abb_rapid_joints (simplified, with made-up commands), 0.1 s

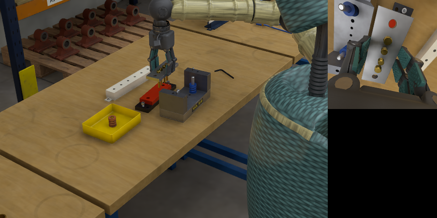R joints 99 37 90 93 98 95 -54, 797 -131 143, 0 0 -100, 94 34 0, 56. Torso joints 556. Base. Camera -605 1040 1051, 66 -55 -51, -65 -76 -3
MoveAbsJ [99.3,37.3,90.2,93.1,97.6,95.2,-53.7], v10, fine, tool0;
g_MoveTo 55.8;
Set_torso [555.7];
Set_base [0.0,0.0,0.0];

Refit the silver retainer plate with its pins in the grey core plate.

MoveAbsJ [98.5,41.5,91.6,100.3,97.7,96.0,-50.3], v300, fine, tool0;
g_MoveTo 45.9;
Set_torso [563.3];
Set_base [0.1,0.0,0.0];
